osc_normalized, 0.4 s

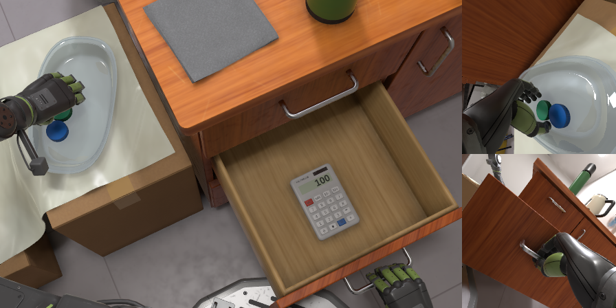R 286 -101 403, 46 46 -76, 54 55 64, 0, tips 14 48 122, 21 53 126, 4 48 124, -12 48 121, -28 59 110. L 396 596 455, 18 29 -94, -84 54 0, 56, tips 15 -11 124, 21 -83 125, 4 -83 125, -12 -84 122, -28 -86 109. Camera 107 124 1485, 29 11 -95, 33 -94 -1

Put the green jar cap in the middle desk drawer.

[0.006, 0.008, -0.009, -0.002, -0.001, 0.005, 1.00, 0.000, 0.000, 0.000, 0.000, 0.000, 0.000, 0.000, 0.000, 0.000, 0.000, 0.000, 0.000, 0.000, 0.000, 0.000, 0.000, -0.001, -0.029, 0.000, 0.000, 0.000, -0.18, 0.000, 0.000, 0.000, 0.000, 0.000, 0.000, 0.000, 0.000, 0.000, 0.000, 0.000, 0.000, 0.000, 0.000, 0.000]
